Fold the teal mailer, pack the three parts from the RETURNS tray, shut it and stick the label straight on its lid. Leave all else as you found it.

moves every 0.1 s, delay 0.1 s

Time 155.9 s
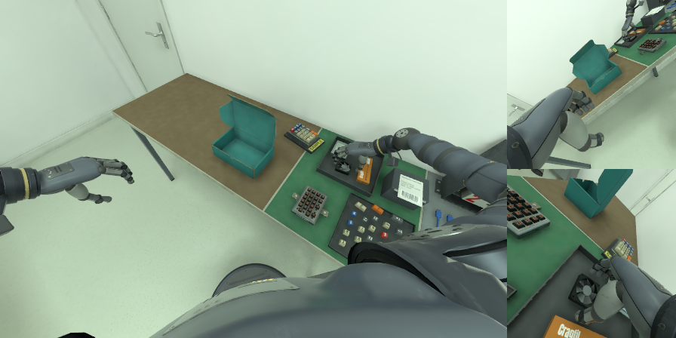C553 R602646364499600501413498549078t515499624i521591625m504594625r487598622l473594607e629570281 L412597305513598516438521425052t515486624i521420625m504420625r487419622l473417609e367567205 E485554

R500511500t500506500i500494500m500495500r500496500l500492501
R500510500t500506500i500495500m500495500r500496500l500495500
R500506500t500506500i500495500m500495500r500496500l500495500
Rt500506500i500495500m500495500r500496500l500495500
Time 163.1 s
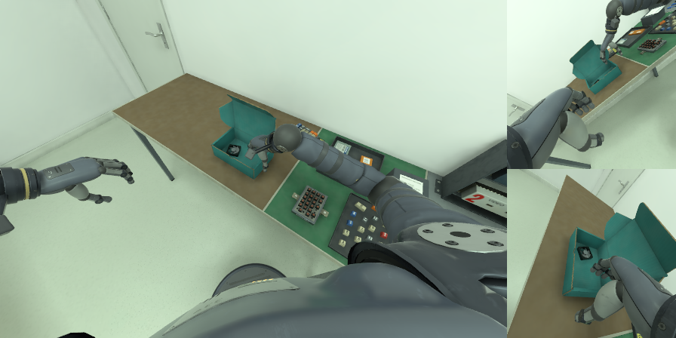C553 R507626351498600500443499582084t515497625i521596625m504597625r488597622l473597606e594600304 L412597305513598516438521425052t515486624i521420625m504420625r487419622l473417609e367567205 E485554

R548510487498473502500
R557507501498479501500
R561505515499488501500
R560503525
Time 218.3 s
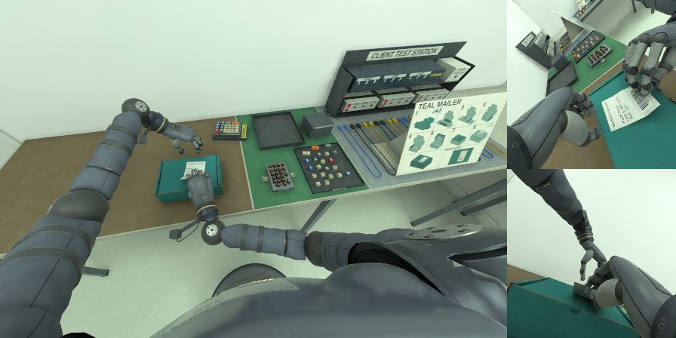C553 R443629334450548572496416553000t515542623i520551624m503550624r488546619l473548608e548628276 L438626363501600500402501483027t515474624i521432625m504433625r487432622l473430609e408587285 E485554

R498479509t502530484m502487493r500501501 L463485492
R498479510 L463487490
R498480512 L464488490
R498480512m499489493 L474491492
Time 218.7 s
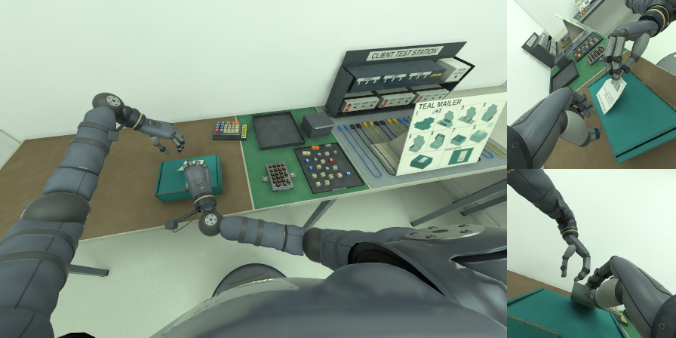C553 R442620339450548572496416553000t515542623i520551624m506550625r488544619l473548608e547627278 L421619359501600500402501482027t515474624i521432625m504433625r487432622l473430609e401584282 E485554

R498480512e496495512 L488496496
R499477510
R500473507
R500478503
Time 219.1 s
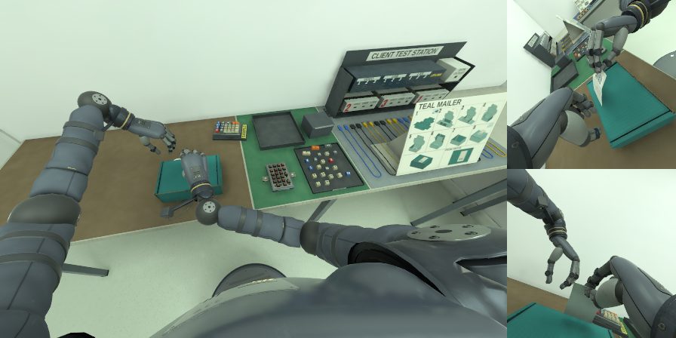C553 R441612343450548572496416553000t515542623i521551624m508551625r488545619l473548608e545626282 L416618357501600500402501483027t515474624i521432625m504433625r487432622l473430609e398582280 E485554

R500489500
hold
hold
R500502500
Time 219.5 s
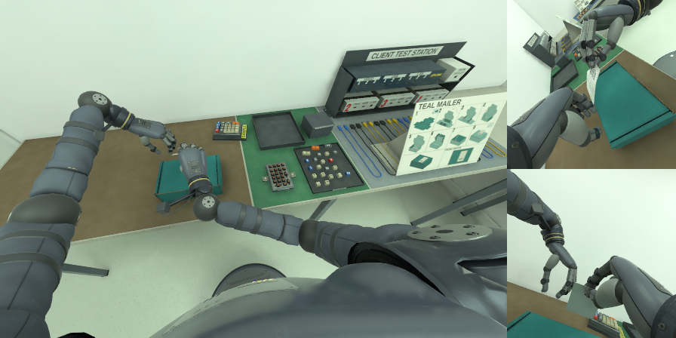C553 R441606344450548572496415553000t515542623i521551624m508551625r488545619l473548608e544625283 L416618357501600500402501483027t515474624i521432625m504433625r487432622l473430609e398582280 E485554

R501508497500498500500t503530484
R502514494501495500500
R503518493501494500500
R503519494500495500500
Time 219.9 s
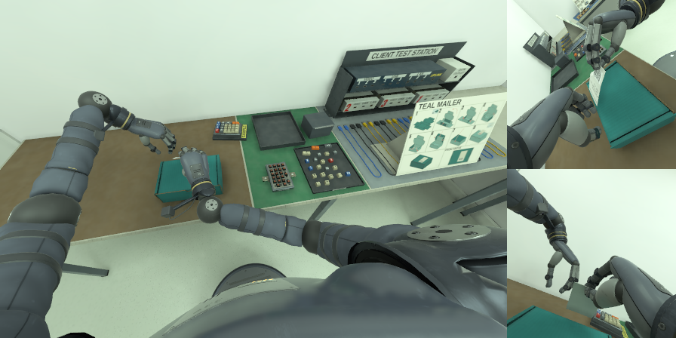C553 R442610342447547570494415552000t515542623i521551624m508551625r488545619l473548608e547626283 L416618357501600500402501483027t515474624i521432625m504433625r487432622l473430609e398582280 E485554

R502517496
R501515497 L502501501
R501516494t504530484m497487492e504501498 L514505504
R502518490 L528510507
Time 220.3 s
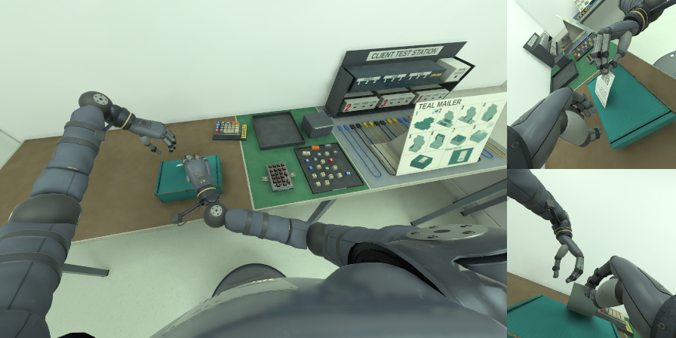C553 R442616340445547568492415552000t515542623i521551624m508551625r488545619l473548608e550626281 L416618357501600500402501483027t515474624i521432625m504433625r487432622l473430609e398582280 E485554

R504519489 L537513509
R504521489 L538514509
R502521490 L536514508
R501519492 L533514506
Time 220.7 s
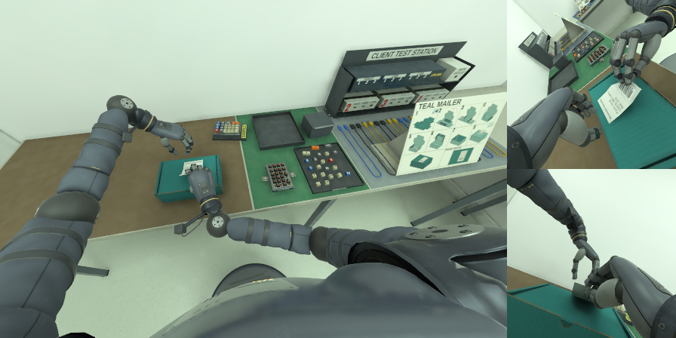C553 R443626335445547568492415552000t515542623i520551624m503551625r488545619l473548608e552627279 L432624361500600500402500483027t515474624i521432625m504433625r487432622l473430609e404586283 E485554

R500511496 L521509504
hold
Rt504529485m502487493r501497498
R500502500
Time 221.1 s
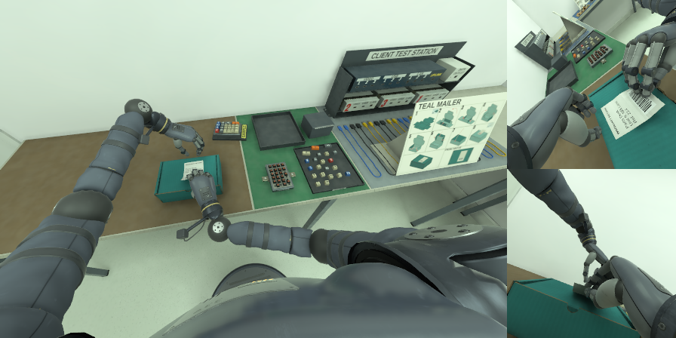C553 R444629334444547569492415552000t515542623i520551624m503551625r488547620l473548608e552628277 L439627363500600500402500483027t515474624i521432625m504433625r487432622l473430609e409588285 E485554

hold
hold
R499502499499502499500
R498502499499504499500
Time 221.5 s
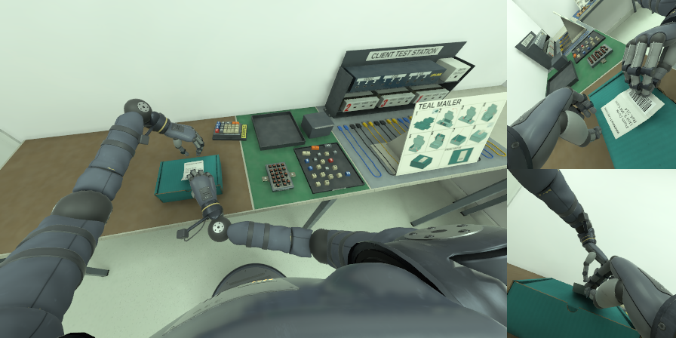C553 R444629334445547569492415552000t516542623i520551624m506551625r488547620l473548608e553628277 L439627363501600500402501483027t515474624i521432625m504433625r487432622l473430609e409588285 E485554

hold
hold
R498500500t503523490i499483492m499489494 L503504482t500502500i500498500m500497500r500498500l500498500
R498499501t501508497i500494497m499497498r500499499 L506508466e479522471
